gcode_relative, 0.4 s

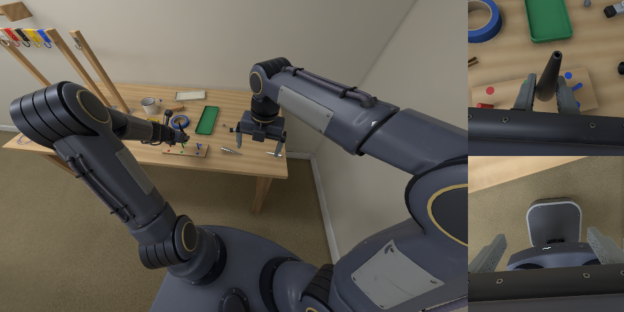R 374 47 290, 0 0 -100, 0 -100 0, 110. L 502 428 104, 66 -6 -74, -10 -100 0, 26. Camera 43 24 674, 58 18 -80, 30 -96 0

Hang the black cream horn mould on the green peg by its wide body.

T2 G91 G1 X-4.0 Y21.0 Z-26.1 A0.0 B0.0 C0.0 S0.0
